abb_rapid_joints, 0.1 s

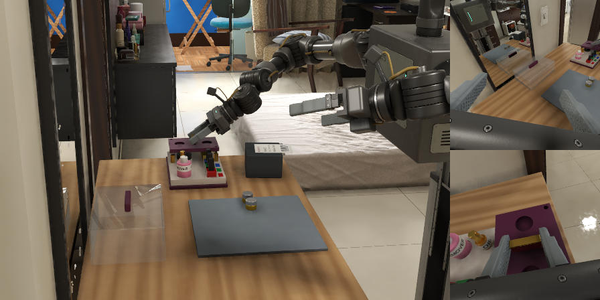R joints 63 71 -86 117 -18 -46 -77, 588 -410 934, 82 -2 -58, -3 -100 -1, 43. L joints 19 72 33 126 -70 17 -106, 460 394 1244, 71 -62 -32, -70 -61 -38, 110. Torso joints 743. Base. Camera 801 1455 1577, -16 -93 -34, -99 16 1
T_ROB_R: MoveAbsJ [63.3,70.7,-85.6,117.1,-18.3,-46.0,-76.8], vmax, fine, tool0;
T_ROB_R: g_MoveTo 43.3;
T_ROB_L: MoveAbsJ [18.8,72.2,33.5,126.1,-70.0,17.2,-105.7], vmax, fine, tool0;
T_ROB_L: g_MoveTo 110.0;
Set_torso [743.3];
Set_base [0.0,0.0,0.0];

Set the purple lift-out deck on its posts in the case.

T_ROB_R: MoveAbsJ [62.2,70.4,-85.9,116.4,-16.1,-46.0,-78.5], vmax, fine, tool0;
T_ROB_R: g_MoveTo 33.4;
T_ROB_L: MoveAbsJ [18.7,72.2,33.6,126.1,-70.1,17.2,-105.7], vmax, fine, tool0;
Set_base [0.1,0.0,0.0];
